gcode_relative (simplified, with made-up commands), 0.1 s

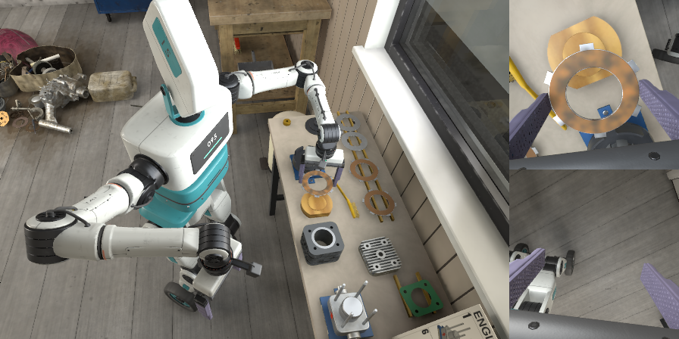R 382 -335 304, 0 0 -100, 0 -100 0, 128. L 437 245 108, 1 0 -100, -93 -36 -1, 118. Base. Camera 593 -576 1188, -29 55 -79, 88 47 1

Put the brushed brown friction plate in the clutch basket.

T2 G91 G1 X-11.9 Y19.1 Z6.5 A0.2 B0.0 C1.9 S108.0
